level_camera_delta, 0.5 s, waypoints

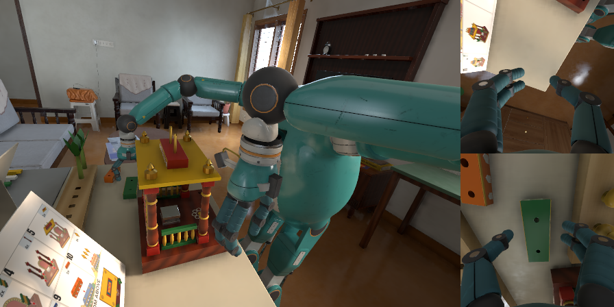R -366 489 796, 0 100 0, 95 0 32, 78, tips 0 -48 145, 12 47 146, -12 47 146. L 56 266 283, 0 100 0, 72 0 69, 40, tips 0 29 145, 12 -28 146, -12 -28 146. Base. Camera 539, 5 38 92, 99 -12 0

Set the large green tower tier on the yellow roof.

R500515500500500500490t500505500i500494500m500495500 L500500500500500500499t500500500i500500500m500500500 B500500500
